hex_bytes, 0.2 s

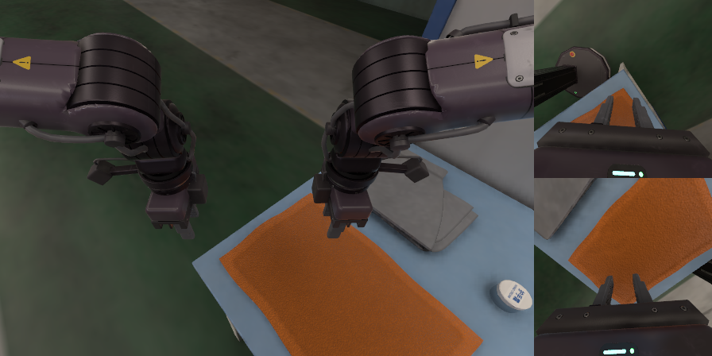R 115 405 250, 0 100 1, 2 1 -100, 34. L -138 405 248, 0 100 1, -1 -1 100, 34. Base. Head 0 49. Camera 577, 0 75 66, 100 0 0

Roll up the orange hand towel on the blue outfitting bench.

7ED7BA8077FF8027C7B027D980D80D8007FE7C7A9E800800800800800
